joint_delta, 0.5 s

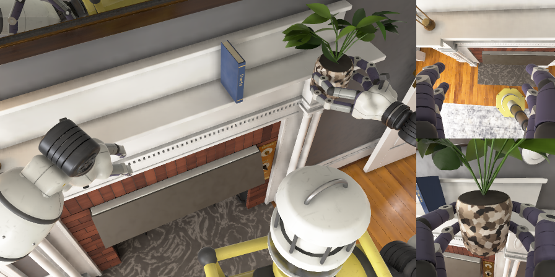R joints 134 83 -96 140 -121 48 -31, 639 -366 1407, 94 34 -9, 34 -94 -1, 120, tips 29 -76 235, 29 70 234, -29 70 234, -29 -76 235. L joints 164 62 -103 114 -62 115 -29, 426 497 1428, 43 16 -89, 19 -98 -8, 202, tips 29 116 235, 29 -117 234, -29 -117 234, -29 117 234. Torso joints 581. Camera -189 274 2287, 60 -13 -79, -24 -97 -2

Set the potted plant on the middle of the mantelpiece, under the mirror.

R517374501537433545656485t500516499i500474497m500474497r500528498 L500500500500500499500500i500500500m500500500r500500500
